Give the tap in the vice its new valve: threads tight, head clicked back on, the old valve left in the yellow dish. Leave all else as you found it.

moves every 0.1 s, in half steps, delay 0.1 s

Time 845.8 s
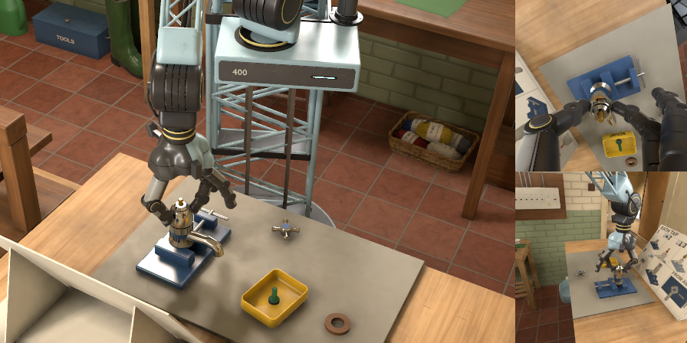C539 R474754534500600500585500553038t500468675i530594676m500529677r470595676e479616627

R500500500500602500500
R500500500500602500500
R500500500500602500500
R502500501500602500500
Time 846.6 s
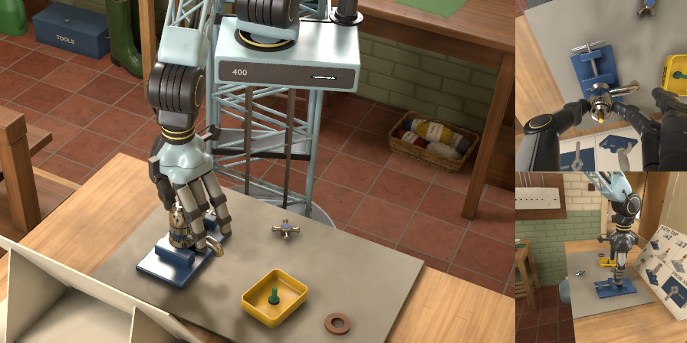C539 R474754534500600500564499423038t500468675i530594676m500529677r470595676e493615624

R502500501500602500500
R502500501500602500500
R502500501500602500500
R502500501500600500500
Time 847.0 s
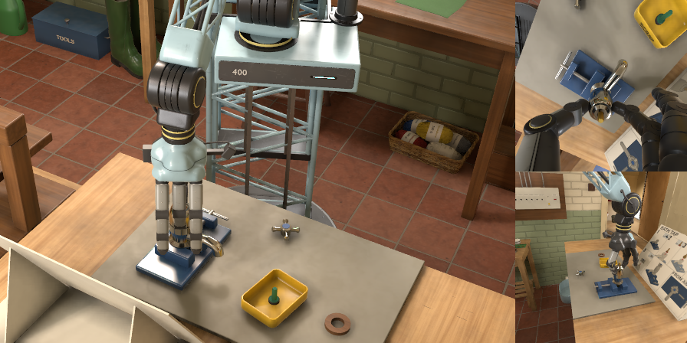C539 R474754534500600500498500400038t500468675i530594676m500529677r470595676e500615622

R502500501500600500500m500469488
R503500499500602500500
R503500499500602500500
R503500499500602500500
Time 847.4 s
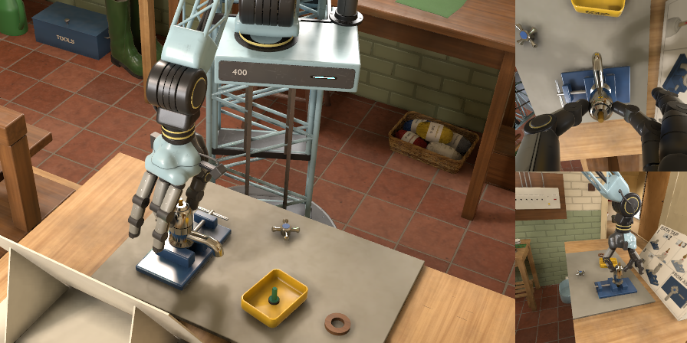C539 R474754534500600500433500425038t500468675i530594676m500529677r470595676e507615620

R503500499501600498500
R503500499501600498500e544510485
R503500499500602500500
R503500499500602500500
